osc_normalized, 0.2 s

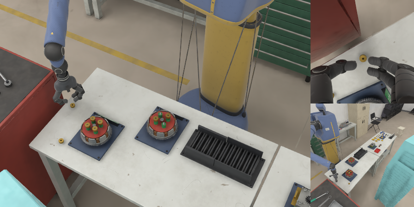R 814 -363 53, 0 0 -100, -92 39 0, 26, tips 0 -25 158, 15 24 160, -15 23 160. Base. Camera 1534 888 1749, -46 -42 -79, -65 76 -3

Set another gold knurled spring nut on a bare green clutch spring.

[0.001, -0.001, -0.117, 0.000, 0.000, 0.000, 0.52, 0.000, -0.040, 0.000, 0.000, 0.036, 0.004, 0.000, 0.036, 0.004, 0.000, 0.000, 0.000]
